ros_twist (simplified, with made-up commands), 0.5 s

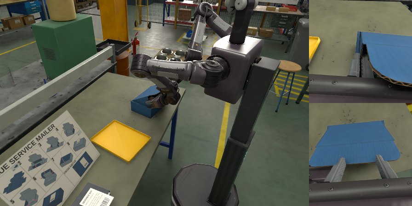R 412 19 1077, 61 4 -79, 7 -100 0, 65. L 466 153 977, 86 6 -50, 8 -100 0, 3. Base. Camera -204 1014 1742, 48 -66 -58, -80 -60 3

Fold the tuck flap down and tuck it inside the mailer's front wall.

right_twist: {linear: {x: -0.004, y: 0.001, z: -0.010}, angular: {x: 0.00, y: 0.00, z: 0.00}}
right_gripper: {position: 0.065}
left_twist: {linear: {x: -0.057, y: -0.003, z: 0.031}, angular: {x: 0.00, y: 0.00, z: 0.00}}
left_gripper: {position: 0.024}
cmd_vel: {linear: {x: 0.000, y: 0.000}, angular: {z: 0.000}}
